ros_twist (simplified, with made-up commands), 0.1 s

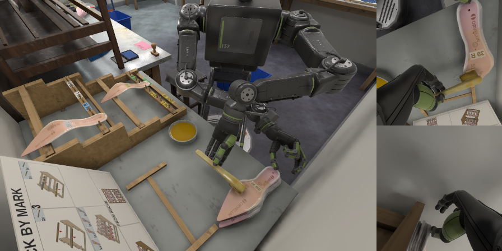R 564 217 841, 96 -1 -27, 4 99 10, 39, tips 14 20 124, 24 74 125, 7 74 125, -10 40 66, -22 39 59. L 629 -3 893, 90 -29 -32, 32 -7 95, 3, tips 12 -38 123, 21 -55 127, 4 -58 126, -12 -58 121, -28 -65 110. Base. Camera 928 -15 1387, -65 -16 -75, -23 97 -1

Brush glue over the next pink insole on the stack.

right_twist: {linear: {x: 0.000, y: 0.000, z: 0.000}, angular: {x: 0.00, y: 0.00, z: 0.00}}
right_gripper: {position: 0.040}
right_thumb: {thumb_x: 0.000, thumb_y: 0.000, thumb_z: 0.000}
right_index: {index_x: 0.000, index_y: 0.000, index_z: 0.000}
right_middle: {middle_x: 0.000, middle_y: 0.000, middle_z: 0.000}
right_ring: {ring_x: 0.000, ring_y: 0.000, ring_z: 0.000}
right_little: {little_x: 0.000, little_y: 0.000, little_z: 0.000}
left_twist: {linear: {x: 0.035, y: 0.040, z: 0.002}, angular: {x: 0.00, y: 0.00, z: 0.00}}
left_gripper: {position: 0.000}
left_thumb: {thumb_x: 0.000, thumb_y: 0.000, thumb_z: 0.000}
left_index: {index_x: 0.000, index_y: 0.000, index_z: 0.000}
left_middle: {middle_x: 0.000, middle_y: 0.000, middle_z: 0.000}
left_ring: {ring_x: 0.000, ring_y: 0.000, ring_z: 0.000}
left_little: {little_x: 0.000, little_y: 0.000, little_z: 0.000}
cmd_vel: {linear: {x: 0.000, y: 0.000}, angular: {z: 0.00}}
